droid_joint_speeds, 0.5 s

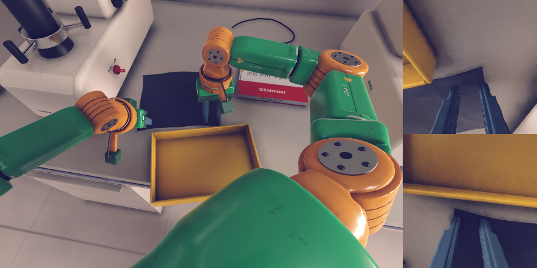R joints 61 62 -64 106 -103 93 -112, 351 -252 829, 0 0 -100, 47 88 0, 25. L joints 85 2 -102 78 65 -56 47, 450 -87 835, 40 -30 -87, 63 78 2, 24. Torso joints 744. Camera 108 -41 1296, 41 -29 -87, -58 -81 0

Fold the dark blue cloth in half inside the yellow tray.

[-0.03, 0.00, -0.01, 0.01, -0.02, -0.04, 0.01, 0.69, -0.03, -0.02, -0.01, -0.04, -0.02, 0.02, -0.01, 0.70, 0.000]
